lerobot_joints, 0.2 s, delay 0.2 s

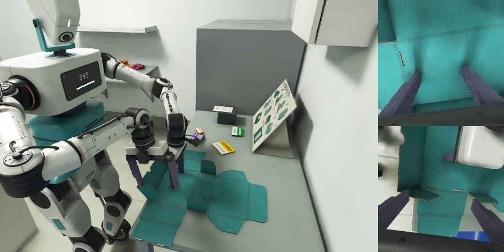R joints 75 38 -81 108 71 -87 -21, 463 -130 97, 17 5 -98, 99 -1 17, 128. L joints 70 9 -84 73 70 -86 63, 487 9 15, 0 0 -100, -2 -100 0, 84. Torso joints 377. Base. Camera 728 -693 650, -23 85 -47, 97 26 0
{"right_j1.pos": 75.0, "right_j2.pos": 38.0, "right_j3.pos": -81.4, "right_j4.pos": 108.3, "right_j5.pos": 70.6, "right_j6.pos": -86.9, "right_j7.pos": -20.6, "right_grip.pos": 100, "left_j1.pos": 69.8, "left_j2.pos": 8.7, "left_j3.pos": -84.5, "left_j4.pos": 72.8, "left_j5.pos": 70.3, "left_j6.pos": -86.4, "left_j7.pos": 62.9, "left_grip.pos": 66, "t1.pos": 377.2, "forward.pos": 0.0, "left.pos": 0.0, "turn_left.pos": 0.0}

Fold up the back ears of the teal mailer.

{"right_j1.pos": 75.1, "right_j2.pos": 34.7, "right_j3.pos": -81.3, "right_j4.pos": 98.3, "right_j5.pos": 69.9, "right_j6.pos": -84.5, "right_j7.pos": -26.9, "right_grip.pos": 100, "left_j1.pos": 68.4, "left_j2.pos": 8.1, "left_j3.pos": -85.4, "left_j4.pos": 70.9, "left_j5.pos": 69.6, "left_j6.pos": -84.6, "left_j7.pos": 61.7, "left_grip.pos": 66, "t1.pos": 375.5, "forward.pos": -0.1, "left.pos": 0.0, "turn_left.pos": 0.0}
